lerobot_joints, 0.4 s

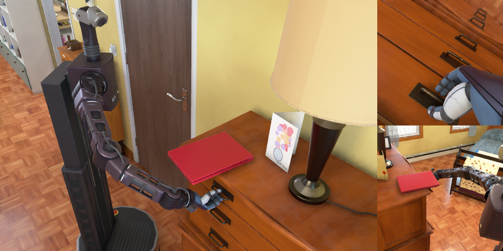R joints 54 60 -75 50 -16 39 -96, 618 -403 1124, 83 52 19, 16 10 -98, 28, tips 12 19 104, 17 59 105, 3 60 105, -10 60 102, -23 62 92. Torso joints 885. Camera 594 -1233 1998, -9 82 -56, 99 11 0
{"j1.pos": 54.2, "j2.pos": 59.6, "j3.pos": -74.7, "j4.pos": 49.7, "j5.pos": -16.1, "j6.pos": 39.5, "j7.pos": -96.3, "grip.pos": 35, "thumb_x.pos": 12.2, "thumb_y.pos": 18.9, "thumb_z.pos": 104.3, "index_x.pos": 17.4, "index_y.pos": 59.4, "index_z.pos": 105.2, "middle_x.pos": 3.4, "middle_y.pos": 59.7, "middle_z.pos": 105.3, "ring_x.pos": -10.5, "ring_y.pos": 60.3, "ring_z.pos": 102.2, "little_x.pos": -23.0, "little_y.pos": 62.1, "little_z.pos": 91.9, "t1.pos": 884.5}

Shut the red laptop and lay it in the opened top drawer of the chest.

{"j1.pos": 54.1, "j2.pos": 60.0, "j3.pos": -74.8, "j4.pos": 50.5, "j5.pos": -16.1, "j6.pos": 39.1, "j7.pos": -96.0, "grip.pos": 30, "thumb_x.pos": 12.2, "thumb_y.pos": 22.4, "thumb_z.pos": 104.3, "index_x.pos": 17.4, "index_y.pos": 56.9, "index_z.pos": 105.1, "middle_x.pos": 3.4, "middle_y.pos": 56.7, "middle_z.pos": 105.3, "ring_x.pos": -10.5, "ring_y.pos": 57.3, "ring_z.pos": 102.2, "little_x.pos": -23.1, "little_y.pos": 59.6, "little_z.pos": 91.9, "t1.pos": 884.5}
